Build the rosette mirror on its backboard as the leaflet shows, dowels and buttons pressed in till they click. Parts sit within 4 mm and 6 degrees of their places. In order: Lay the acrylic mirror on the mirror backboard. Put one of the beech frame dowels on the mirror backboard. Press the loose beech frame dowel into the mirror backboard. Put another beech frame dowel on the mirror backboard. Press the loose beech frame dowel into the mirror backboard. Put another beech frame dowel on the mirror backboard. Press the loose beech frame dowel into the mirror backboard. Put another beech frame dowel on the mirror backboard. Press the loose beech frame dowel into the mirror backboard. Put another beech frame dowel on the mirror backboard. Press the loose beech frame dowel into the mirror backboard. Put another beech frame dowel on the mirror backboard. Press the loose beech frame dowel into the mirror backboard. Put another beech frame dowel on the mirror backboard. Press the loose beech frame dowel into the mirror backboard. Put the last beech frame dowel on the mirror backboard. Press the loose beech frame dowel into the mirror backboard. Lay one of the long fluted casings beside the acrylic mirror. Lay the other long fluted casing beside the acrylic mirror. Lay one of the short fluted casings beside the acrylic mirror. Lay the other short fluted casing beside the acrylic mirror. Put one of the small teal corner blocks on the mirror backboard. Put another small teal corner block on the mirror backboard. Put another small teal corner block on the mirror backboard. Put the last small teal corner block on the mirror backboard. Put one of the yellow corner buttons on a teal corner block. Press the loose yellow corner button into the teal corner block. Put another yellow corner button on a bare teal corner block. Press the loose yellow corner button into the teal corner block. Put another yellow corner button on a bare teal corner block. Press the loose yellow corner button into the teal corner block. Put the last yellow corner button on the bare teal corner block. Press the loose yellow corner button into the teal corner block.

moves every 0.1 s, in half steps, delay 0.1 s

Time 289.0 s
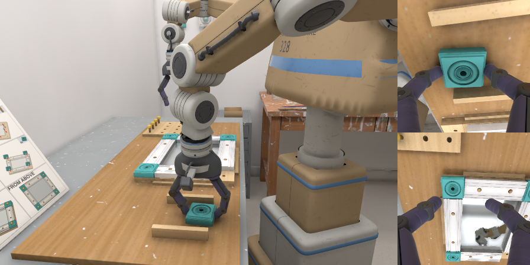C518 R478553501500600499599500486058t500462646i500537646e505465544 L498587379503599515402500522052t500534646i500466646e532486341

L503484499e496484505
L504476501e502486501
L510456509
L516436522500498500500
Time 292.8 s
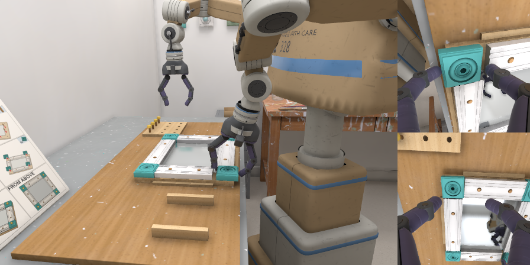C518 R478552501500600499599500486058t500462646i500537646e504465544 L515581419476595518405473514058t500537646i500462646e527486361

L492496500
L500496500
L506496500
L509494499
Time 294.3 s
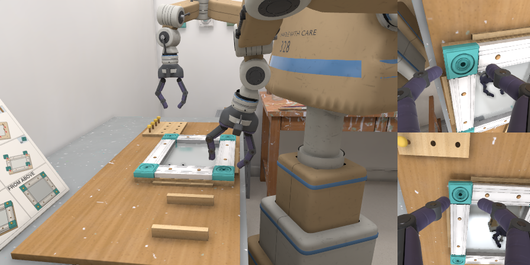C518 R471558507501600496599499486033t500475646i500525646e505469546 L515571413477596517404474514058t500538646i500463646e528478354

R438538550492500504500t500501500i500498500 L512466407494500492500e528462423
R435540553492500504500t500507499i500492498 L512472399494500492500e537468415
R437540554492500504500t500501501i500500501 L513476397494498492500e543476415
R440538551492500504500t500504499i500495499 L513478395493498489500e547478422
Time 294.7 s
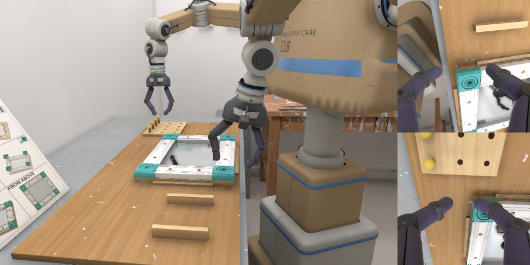C518 R458566517500600491599499486024t500479645i500520645e504473546 L517565395481597514403479514058t500538646i500463646e533472341

R447532544492502504500t500499501i500503502 L513478397493500489500e552478428
R461524532494502505500i500501501 L513478397493500489500e554480435
R475514520e489530480 L513478397494498492500
R489506509 L513476395494498492500
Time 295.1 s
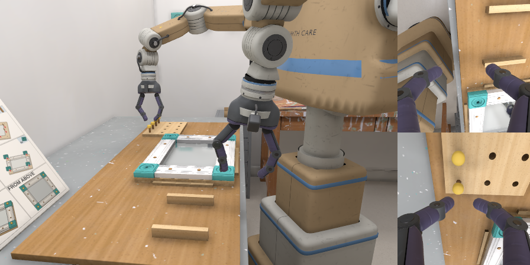C518 R447573526498599486599500486025t500479646i500521647e500481541 L520560370489599509402487514058t500538646i500463646e548466321

R499500502499500502500 L515478398492500491500
L512478399492500491500
L512478399492500491500
L511478405492500491500
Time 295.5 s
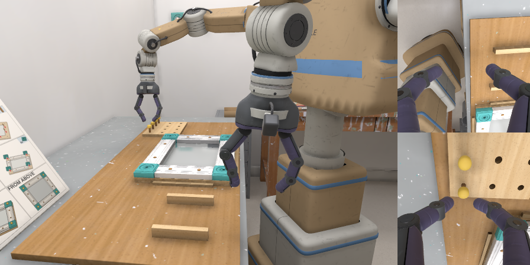C518 R447573526498599485599500486025t500479646i500521647e500482541 L522556347495600504401494515058t500538646i500463646e562465310

L509482415494500492500e529488486
L509486436495500494500
L507488456495500496500
L505492478
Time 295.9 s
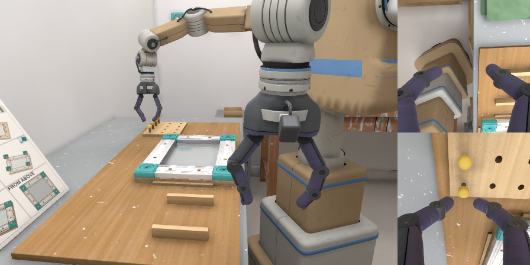C518 R447573526497599485599500486025t500479646i500521647e500481541 L524553333500600501401499515058t500538646i500463646e568463307

L502496494
hold
hold
hold
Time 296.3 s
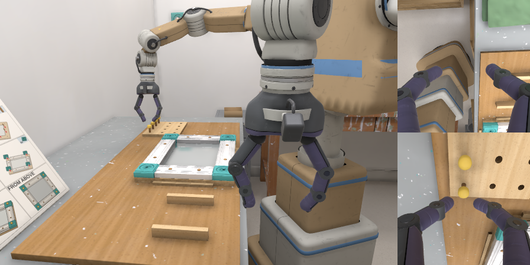C518 R447573526498599485599500486025t500479646i500521647e500481541 L524553332500600500401500515058t500538646i500463646e568463308

hold
R504496499 L502500501
hold
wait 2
R504506499
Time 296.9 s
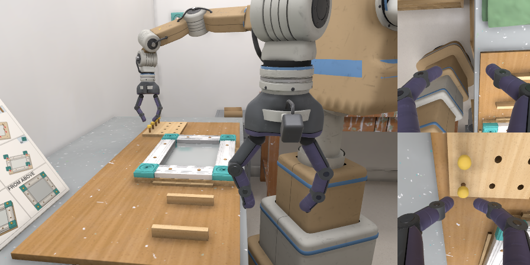C518 R447573526498599485599500486025t500479646i500521647e500481541 L523553332500600500401500515058t500538646i500463646e567463308

R504518501
R502530501
R503538499500500500500
R503534499
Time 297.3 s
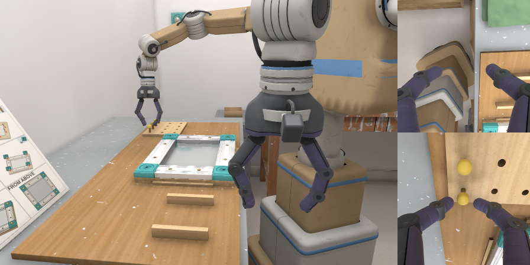C518 R447580526498599485599500486025t500479646i500521647e499486540 L523553332500600500401500515058t500538646i500463646e567463308

R502522501
R504508501500500500500
R503500499
hold
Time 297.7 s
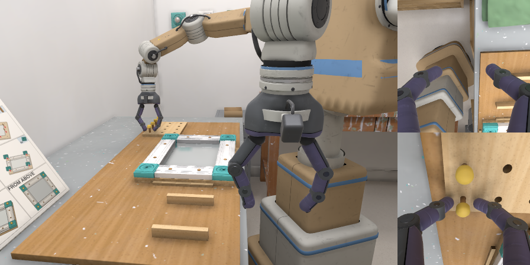C518 R447584527498599485599500486025t500479646i500521647e498488538 L523553332500600500401500515058t500538646i500463646e567463308

Rt500505500i500495500
hold
Rt500506500i500495500
Rt500505500i500495500
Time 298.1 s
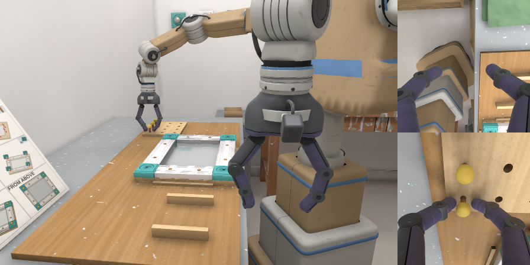C518 R447584526498599485599500486018t500483646i500517647e498488538 L523553332500600500401500515058t500538646i500463646e567463308

Rt500505500i500495500
Rt500505500i500495500
Rt500505500i500495500
Rt500505500i500495500
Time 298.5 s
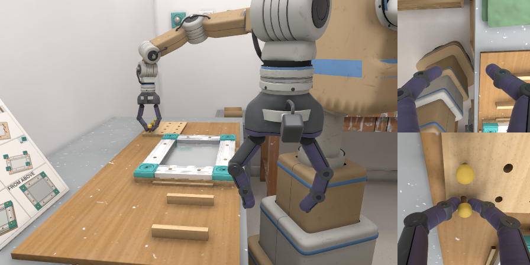C518 R447584526498599485599500486007t500489646i500512647e498488538 L523553332500600500401500515058t500538646i500463646e567463308

Rt500503498i500496498
Rt500506497i500489495
Rt500510495i500484492
Rt500510495i500484492
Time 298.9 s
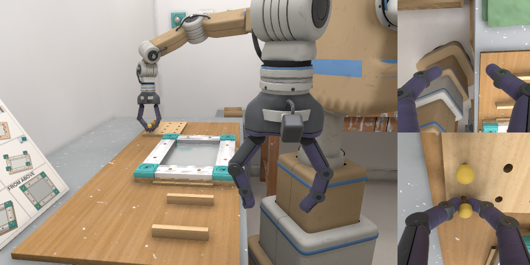C518 R447584526498599485599500486004t500490646i500511646e498488538 L523553332500600500401500515058t500538646i500463646e567463308

Rt500511495i500484493
hold
hold
R504488499
R504476501
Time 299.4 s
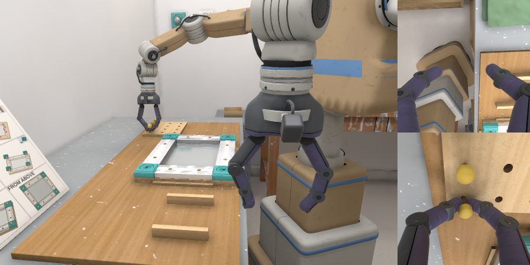C518 R447584526498599485599500486003t500491646i500510646e498488538 L523553332500600500401500515058t500538646i500463646e567463308

R502464501
R504454495
R508444475
R511442451
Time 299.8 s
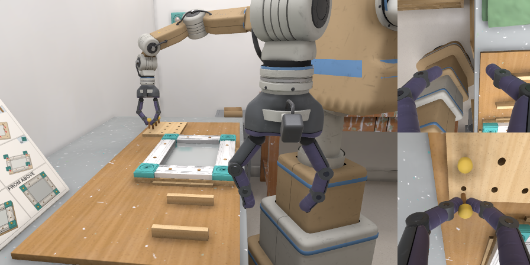C518 R447576526498599485599500485003t500491646i500510646e499484540 L523553332500600500401500515058t500538646i500463646e567463308

R515456425501500498500
R516476407499500496500
R519490399
R519496397
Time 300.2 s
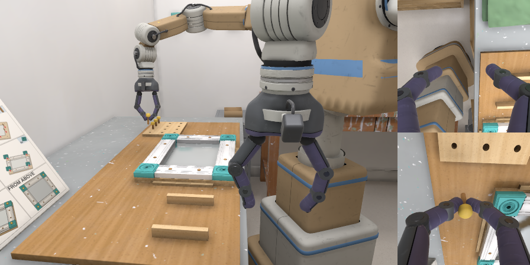C518 R449568508499599485599499485003t500491646i500510646e498479538 L523553332500600500401500515058t500538646i500463646e567463308

R519498397499500497500
R519498397
R519496399499500497500e481502433
R519496397e483500428
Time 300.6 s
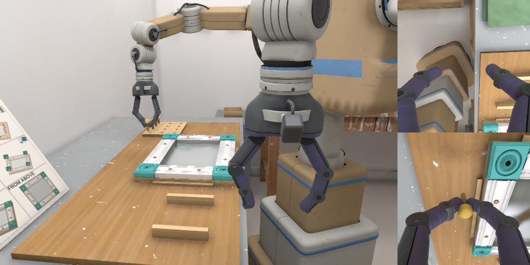C518 R453568483501599485599497485003t500491646i500510646e493479524 L523553332500600500401500515058t500538646i500463646e567463308

R517496398499500497500e485500420
R517498398e488508417
R518498401498500499500e494510419
R518498401498500499500
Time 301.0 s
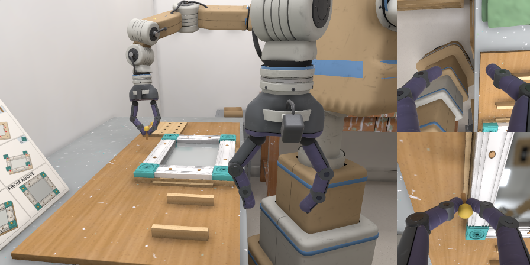C518 R456568460503599485599495485003t500491646i500510646e490480508 L523553332500600500401500515058t500538646i500463646e567463308

R517496398498500499500
R519500399499500497500
R519502405
R515504417
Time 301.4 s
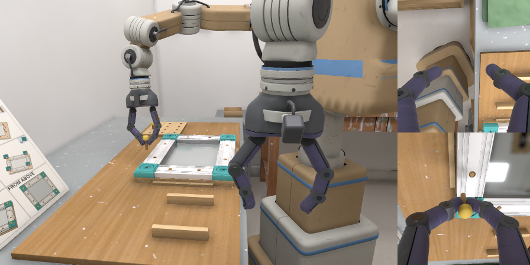C518 R459569437504599484599493485003t500491646i500510646e493482486 L524553332500600500401500515058t500538646i500463646e567463308

R512508441
R508512467
R504508487
hold
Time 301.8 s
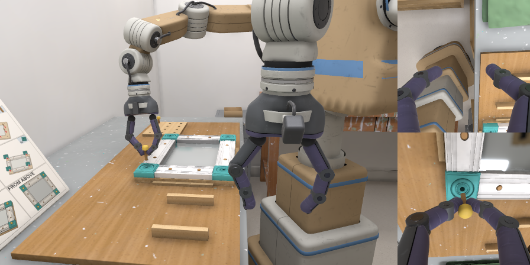C518 R461571428504599484599493486003t500491646i500510646e497485475 L524553332500600500401500515058t500538646i500463646e567463308

hold
hold
R505496504
R505498504
R505502506499500497500
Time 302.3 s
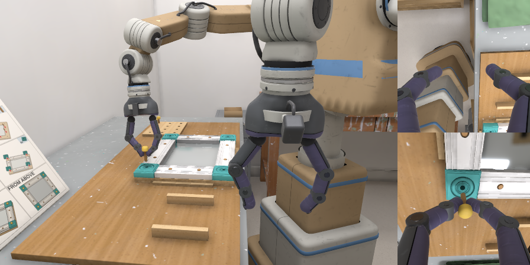C518 R460571427504599484599494485003t500491646i500510646e497485475 L524553332500600500401500515058t500538646i500463646e567463308

R505508506
R504514508496500499500
R504518508496500499500
R502520507496500499500
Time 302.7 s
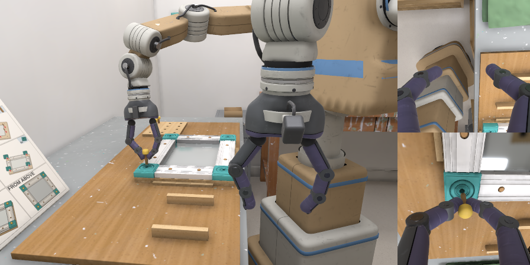C518 R460574428506598482599492486003t500491646i500510646e497488475 L524553332500600500401500515058t500538646i500463646e567463308

R505518504498500499500
R505514504
R507508504
R506504506
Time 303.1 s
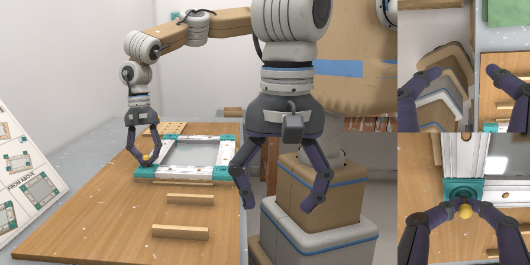C518 R461578428506598481599491486003t500491646i500510646e497490475 L524553332500600500401500515058t500538646i500463646e567463308

R505500506
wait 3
Rt500507497i500487494
R505496504t500502499i500496498
R505490504503500503500t500499500i500501500
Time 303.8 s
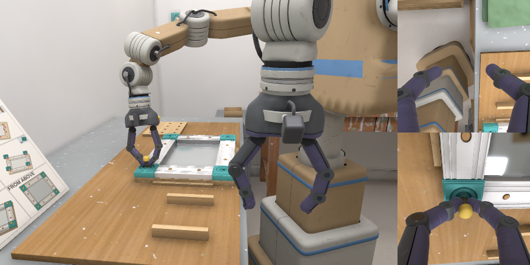C518 R461578428506598481599491486003t500491645i500510646e497491475 L524553332500600500401500515058t500538646i500463646e567463308

R505480504504500508500t500497500i500503500
R508472502505500512500t500495500i500505500
R508470502505500512500t500490500i500509500
R505478504i500507500
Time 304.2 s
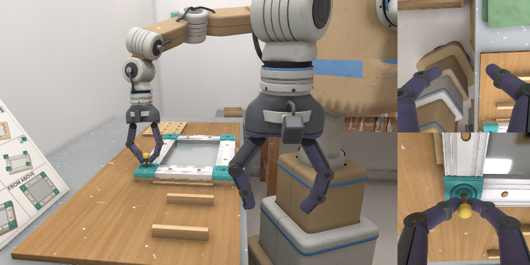C518 R461574428500599485599498485011t500487646i500514646e495486478 L524553332500600500401500515058t500538646i500463646e567463308

hold
R503496503
Rt500504500i500495500
Ri500495500
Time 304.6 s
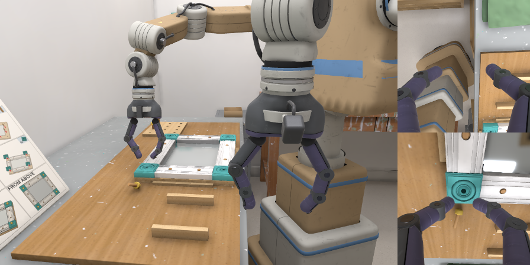C518 R461573428498599485599500485024t500479646i500520646e495486478 L524553332500600500401500515058t500538646i500463646e567463308

Rt500504500
Rt500504500i500495500
Rt500504500i500495500
Rt500504500i500495500
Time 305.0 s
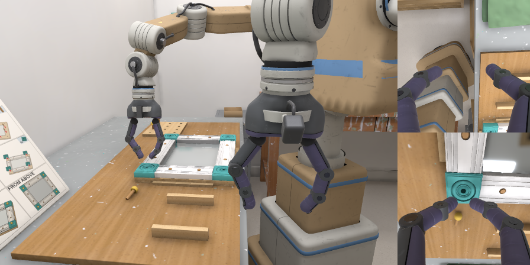C518 R461573428498599485599499485014t500484646i500515646e495486478 L524553332500600500401500515058t500538646i500463646e567463308

Rt500504500i500495500
Rt500504500i500495500
Rt500504500i500495500
Rt500504500i500495500
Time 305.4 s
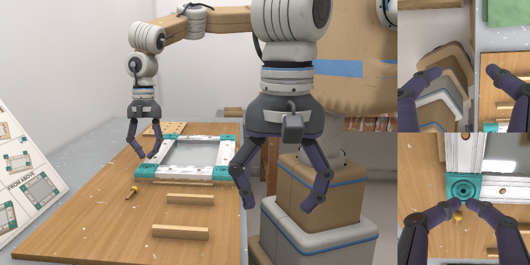C518 R461573428498599485599499485003t500489646i500509647e495486478 L524553332500600500401500515058t500538646i500463646e567463308

R503498503t500504500
R503506503t500502499i500497498
R505512504t500506498i500491496
R503512503t500504498i500493497
